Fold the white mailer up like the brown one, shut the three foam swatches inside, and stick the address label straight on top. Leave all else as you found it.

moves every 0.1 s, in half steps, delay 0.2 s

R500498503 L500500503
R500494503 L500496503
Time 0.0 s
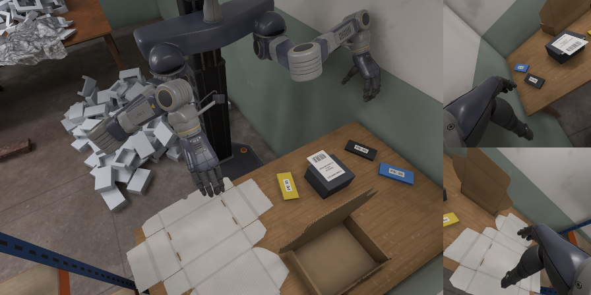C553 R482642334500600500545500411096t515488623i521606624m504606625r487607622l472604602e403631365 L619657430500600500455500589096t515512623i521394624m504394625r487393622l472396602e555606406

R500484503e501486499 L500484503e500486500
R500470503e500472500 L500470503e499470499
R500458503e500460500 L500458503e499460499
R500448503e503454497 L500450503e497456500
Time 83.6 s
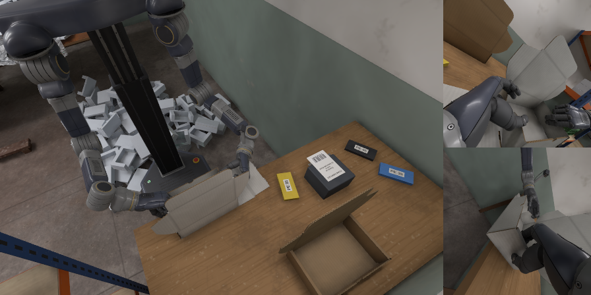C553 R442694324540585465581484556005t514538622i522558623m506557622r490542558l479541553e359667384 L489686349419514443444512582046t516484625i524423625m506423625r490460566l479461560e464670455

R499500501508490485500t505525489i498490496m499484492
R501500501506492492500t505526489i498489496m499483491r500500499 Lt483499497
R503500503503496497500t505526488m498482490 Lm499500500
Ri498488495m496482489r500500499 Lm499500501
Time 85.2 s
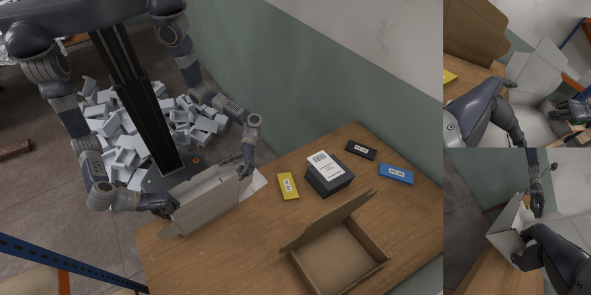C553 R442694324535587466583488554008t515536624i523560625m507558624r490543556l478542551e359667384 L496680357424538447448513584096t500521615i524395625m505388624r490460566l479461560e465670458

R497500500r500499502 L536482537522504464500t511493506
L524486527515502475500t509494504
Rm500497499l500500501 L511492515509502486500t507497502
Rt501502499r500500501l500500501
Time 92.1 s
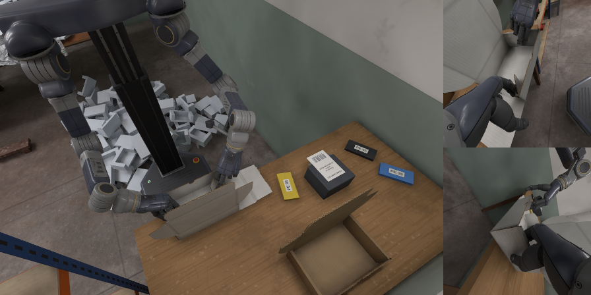C553 R442696323536587465583488554006t515536624i523557625m506556624r489544556l478542551e359667384 L487691364492596527537478590059t515490625i523417626m506416625r490460567l479461560e492658447

L459500502510506496500i501499499
L466500507506504497500
L473500506
L496492501i502499500
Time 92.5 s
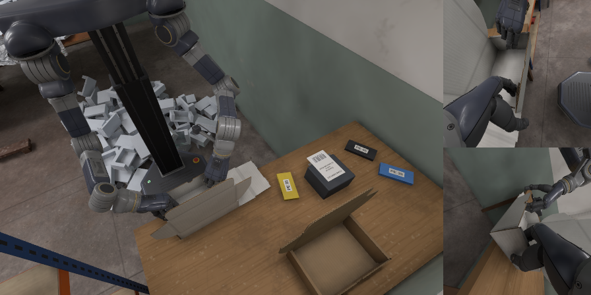C553 R442696323536586465583488554006t515536624i523557625m506556624r489544556l478542551e359667384 L478691364498593537541467585059t515490625i523416625m506416625r490460567l479461560e494654440

Rm500497499 L521482497499500501500
L537474493496498501500
L540466493494496503500
L533450500490494504500
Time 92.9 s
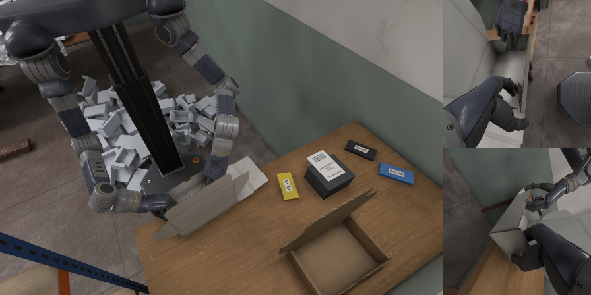C553 R442697323536586465583487554006t514537624i523557625m506557624r489544555l478542551e359667384 L479688364497593536541468585060t515490625i525415625m506416625r490460567l479461560e494654440

L525436504486492505500i499501501
L521446511488492505500
L522464512493496504500i499501500
L512482508496498501500
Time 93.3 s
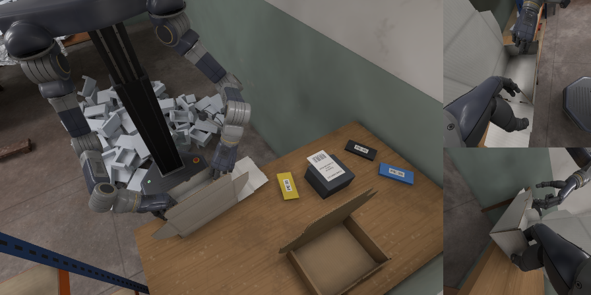C553 R442697323536586465583487554006t514537624i523557625m506557624r489544555l478542551e359667384 L486677364493596528537477590060t515490625i524415625m506416625r490460567l479461560e497652441

hold
hold
hold
hold
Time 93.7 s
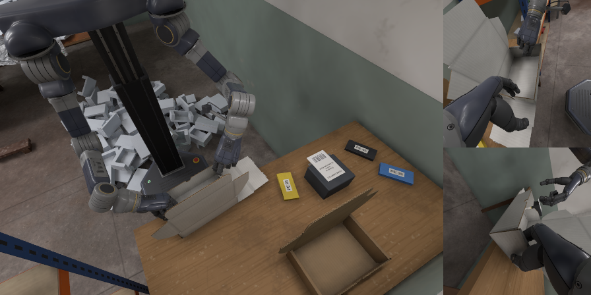C553 R442697323536586465583488554006t514537624i523557625m506557624r489544555l478542551e359667384 L488673365492596525536480591059t515490625i524416625m506416625r490460567l479461560e497652443

L500500500
Rt502509497 Lt500501500i500501500m500501500
Rt501504499m500498500 L502496496504492504500t500496500i500505500m500505500
R497522506t500499500i500501500m500501500r500500501 L506492492509480510500e510490491
R497520506t500498500i500502500m500502500r500500501 L508488488515466516500i500505500m500505500e512486486
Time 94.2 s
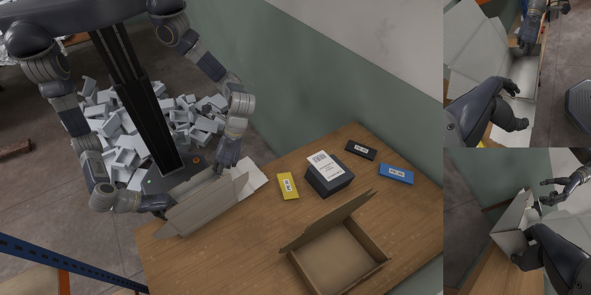C553 R442697323536586465583488554006t514537624i523557625m506557624r489544555l478542551e359667384 L488673365492596525536479591059t515490625i524416625m506416625r490460567l479461560e497652443

R497516506504500504500t500497500i500503500m500503500r500500501 L509484486519456521500t500496500i500504500m500504500
R497502506507500507500t500497500i500504500m500504500r500499500 L511482485521450524500t500496500
R497480506509500510500t501491500i500509500m500509500r500499502l500499502 L513482485523448525500t500497499r500500499
R497456506511500512500t501483501i500517501m500517501r500497506l500499503 L512480486521450524500t500490499i499505500m500505499r500500497l500500498
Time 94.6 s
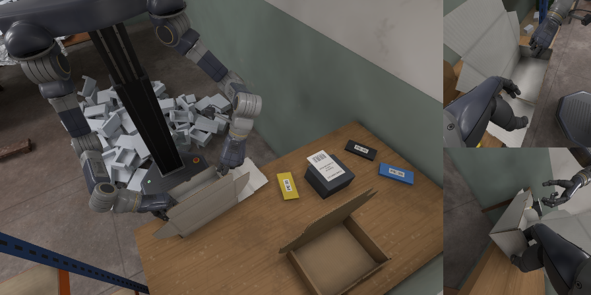C553 R442697324535587466583488554010t514534624i523559625m506559624r489544556l478542551e359667384 L490671363474592531517473595049t515486625i524422625m506422625r490460567l479461560e499650440

R498438507511500515500t501477501i500523501m500523501r500497507l501498506 L509480489521450524500t500499500i500500501m500501500r500500499l501500500
R501436510513502515500t500481500i500519500m500519500r500499504l501499504 L509482492521450524500i500499500m500499500r500500501l500500501
R506438513515508516500m500511500r500500503l500500503 L512482492523448522500l500500501
R520454519518524514500r500500502l500500502 L512482489523448522500t500502500
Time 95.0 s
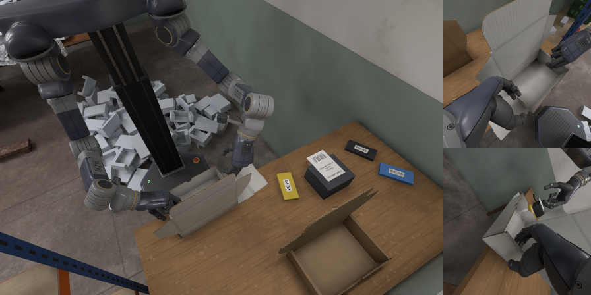C553 R441689325526592472584492553043t515518625i524576626m506576625r490541561l478540554e361664378 L491666359446579530488458590038t515479624i523426625m506426625r490460565l479461559e500648436

R537472529519540509500t500498500r500499503 L511482488523450525500e505492493
R545484535519552509500m500501500r500500502 L510482491521450524500
R548486538521556511500r500500501l501500501 L510482493521448524500
R548490538521556508500 L507484493523448525500
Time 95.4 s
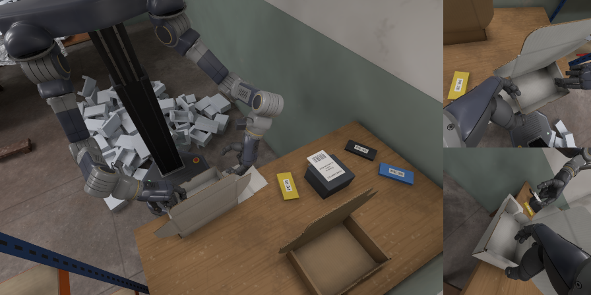C553 R445679329513597481593495537065t515507624i524587625m506587625r490541565l478540558e365662373 L493662356424562517466439571044t515483625i524424625m506423625r490460566l479461560e500647434

R548498535521556508500 L506484492523450525500
R540532520517544506500l500499501 L506482492521450524500
R527576500508524503500 L505482493523450522500
R512590489503508500500 L503482492523450522500
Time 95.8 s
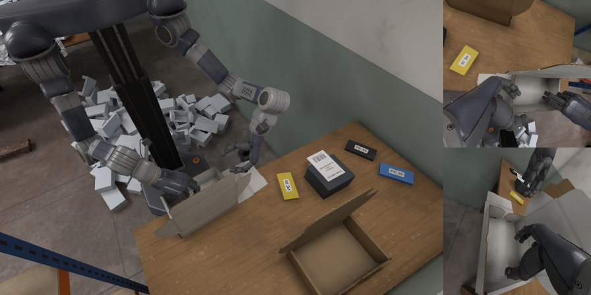C553 R456678337500600494600500496066t515506624i524587625m507587625r490541566l479540559e372661375 L495658354411546493456422544044t515483624i524424625m506423625r490460566l479461560e499647434

R506574489 L503480492521448524500
R502556493 L502480493523448525500e497502500
R499544499 L502480493523450525500
R496536501 L503480492521450524500e504498502
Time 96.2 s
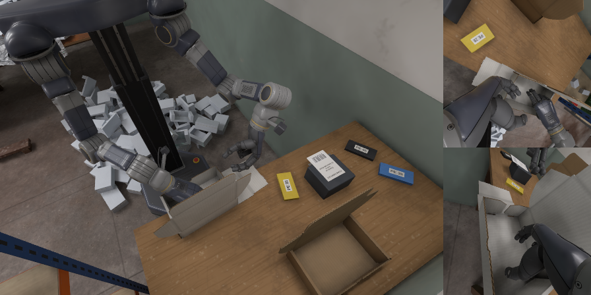C553 R460695336498600498599502485066t515506624i524587625m507587625r490541566l478539559e372663378 L497653350413532462462408509044t515483624i524424625m506423625r490460566l479461560e498649433

R497530503 L503480492521448524500e507496505
R496526501 L503480492523448525500
R494528503 L502480490523450525500
Ri500502501 L501486489517462519500
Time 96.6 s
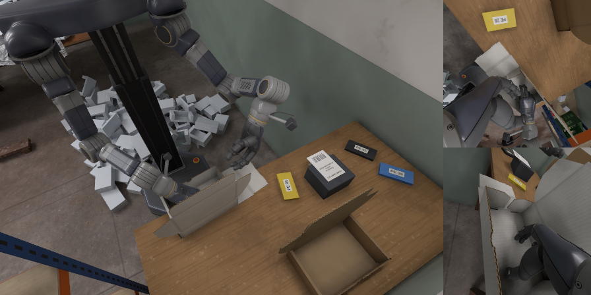C553 R461700336500600497599500485065t515506624i524586625m507586625r490541566l478539559e371663379 L498649348426526439478404485044t515483624i524424625m506423625r490460566l479461560e498649434

Rt501501500i500503501m500502501
hold
hold
Rt501502500i500505500m499502500
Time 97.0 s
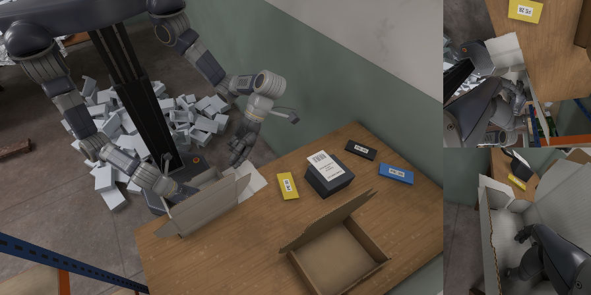C553 R461700336500600497599500485066t515505624i524585625m507586625r490541566l478539559e372663379 L499646346441526424497405470044t515483624i524424625m506423625r490460566l479461560e497649432

R494528503
L501500499
Rt501503501i500506500m500502500
hold
Ri500507500
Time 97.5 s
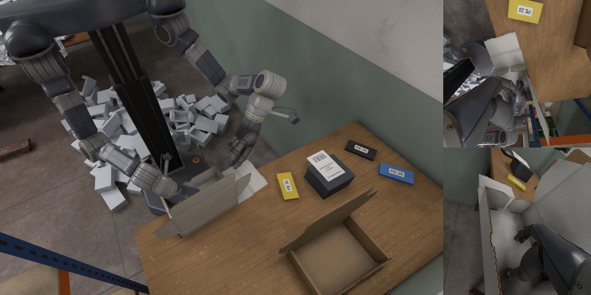C553 R461700336500600498599499485066t515505624i524585625m506588625r490541566l478539559e372663379 L499646346440526424497405470044t515483624i524424625m506423625r490460566l479461560e497649432

Rm500501501
Rt500504501i499508500
Rm500500501 L502496496505488506500
Ri499507500 L503490492513472515500
Rt500506500i500496500m500498500 L506488483520468522500
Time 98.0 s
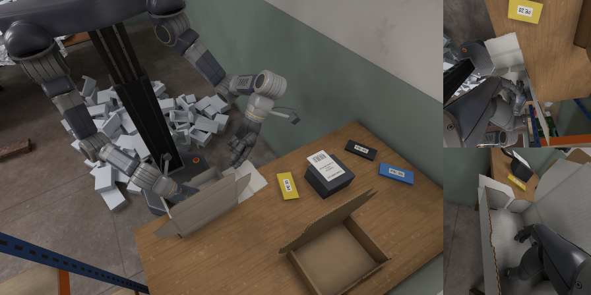C553 R461700336500600498599500485067t515505625i524586626m506589625r490541566l478539559e372663379 L499646346440526424497405470044t515483624i524424625m506423625r490460566l479461560e497649432

Rt500513500i500490500m500495500r500500498l501501498 L514492474521476527500
Rt501521499i500486500m500491499r500500497 L520498466521484532500
Rt501523498i500486500l501501497 L522502461521488535500
Rr500500497 L520502463518490532500
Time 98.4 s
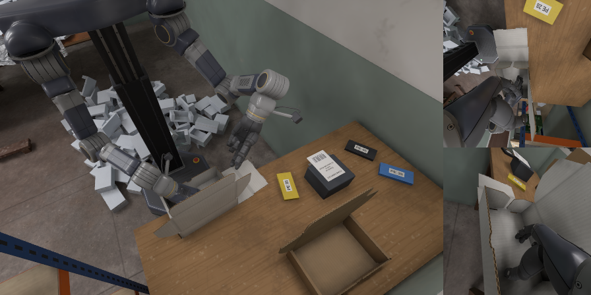C553 R461700336499600497599500485070t515504625i523591625m506587625r490541565l478539559e372663379 L502644342452528417517410460044t515483624i524424625m506423625r490460566l479461560e498646428

Rt501516499i499490500m500499500r500500497l500500498 L520502468516490526500
R491528505t500507500i499493500m500502501l500500498 L514502479510494518500
Rt500501500i499496500m500504500r500500497l500500498
Rt500497500i500498500m500505500l500501498 L500500500501498501500
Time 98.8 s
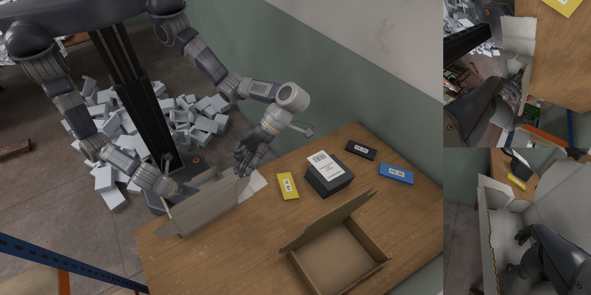C553 R461700335500600497599500485052t515515624i524587625m506579624r490541562l479540556e372663379 L507644334452528417541424450044t515483624i524424625m506423625r490460566l479461560e500637420

Rt500495500i500499500m500504500r500501498l500501498 L500500500
Rt500494501m500503501l500501500
Ri500500501r500501501l501500501
Rt500493501i500501500r500500503l501499502
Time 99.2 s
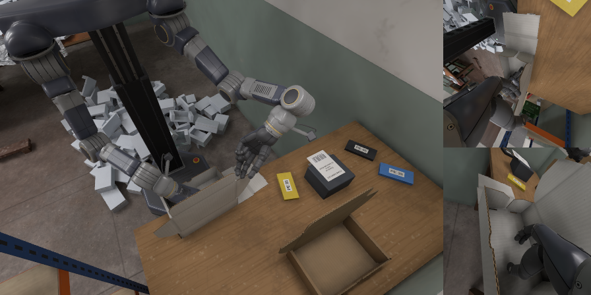C553 R461700335500600497599500485054t515516624i523585625m506585625r490541559l478541553e372663379 L507644333452528417545426449044t515483624i524424625m506423625r490460566l479461560e501636419

Rm500502500l501499503 L497500500
Rr500499503 L494500500
Rt500492500l500499502
Rr500500502
Rl500500501
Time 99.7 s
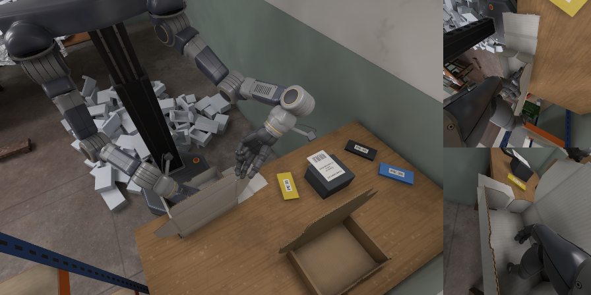C553 R461700335499600497599500485054t515516624i523585625m506585625r490541562l479540556e372663379 L507644333452528417545426449044t515483624i524424625m506423625r490460566l479461560e500636419

Rr500500501l500500501
L496500501499502499500
Rr500500501 L483502505495504491500
L470504506492504485500e494524517
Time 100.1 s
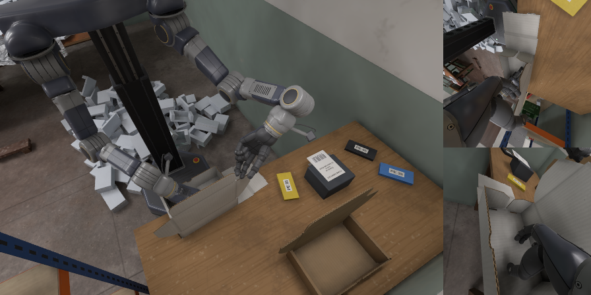C553 R461700335500600497599500485055t515515623i523585625m506585625r490541564l478539558e372663379 L507644333452528417545426449044t515483624i524424625m506423625r490460566l479461560e500636419

L463506495495504488500
L462508485
Rl501500501 L467506481
L474506483
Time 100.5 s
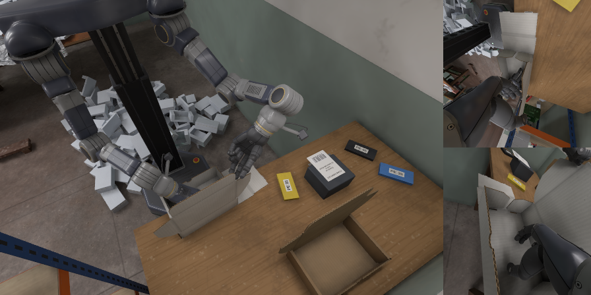C553 R461700335500600497599500485055t514515623i523585625m506585625r490541564l478539558e372663379 L501645333452529417537421451044t515483624i524424625m506423625r490460566l479461560e499640421

L483504491
hold
hold
hold
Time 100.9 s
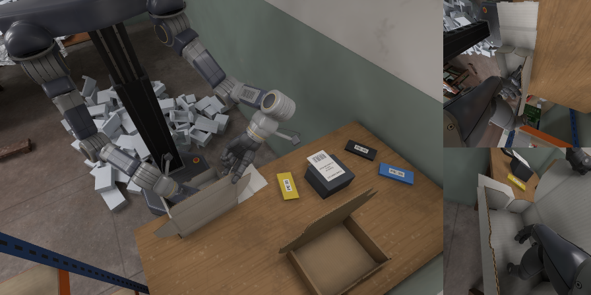C553 R461700335500600497599500485055t515515623i523585625m506585625r490541565l479539559e372663379 L496647331452529417537421451044t515483624i524424625m506423625r490460566l479461560e497641420

L499498499
L499498499497500497500t500494500i500505500m500505500
L496502501492504488500
L493504504487508477500m500505500
L490504504483508469500i500501500m500501500
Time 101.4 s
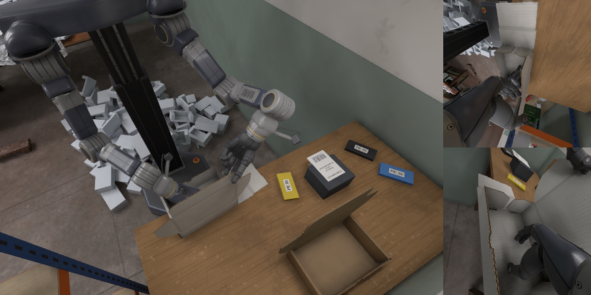C553 R461700335500600497599500485055t515515623i523585625m506585625r490541565l479539559e372663379 L497646331452528417536420452039t515480625i524426625m506426625r490460566l479461560e497641420

L488504505480508466500t500490498i500503499m500503499r500500497l500500498
L487504504480508466500t499483496i500507499m500506498
L487504501479506465500t499480495i500508498m500507497r500500497l501500497
L489506499478506464500t498483495i500510498m500507498r500500497
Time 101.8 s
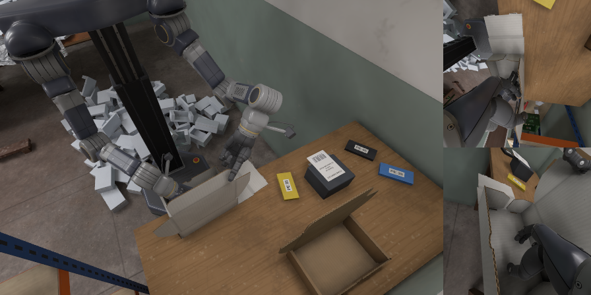C553 R461700335500600497599500485055t514515623i523585625m506585625r490541565l479539559e372663379 L495647332453528416514409462033t518477624i522428625m506430625r490460565l479461559e495646424

L489506499478508464500t498487496i500511498r500500497l501499497
L489504499479508465500t497491498r500500497
L489504499479506465500t497495499i501508499m500500501r500500497l500500498e487524531
L489506499478506464500t495499500i502504499m500497501r500500497l500500498
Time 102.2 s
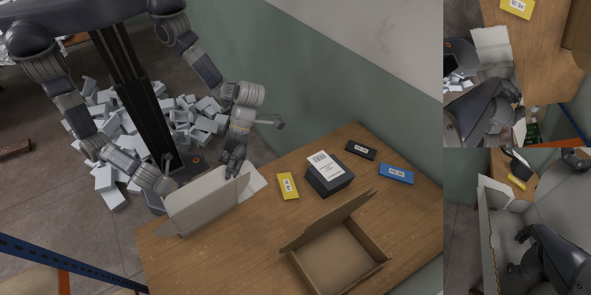C553 R461700335500600497599500485055t514515623i523585625m506585625r490541565l479539559e372663379 L494648334455527415488404476017t520466621i521431625m506437622r490460561l479460555e492651429

L489506499479506462500t494503501i502501500m500496502l500500498
L487506498479506462500t493505501i502499500m500496501r500499498l500499498
L487506498479508462500t493505501i502498501m500497501l500499499
L487506498479508462500t493504501m500497501r499498501l500499501
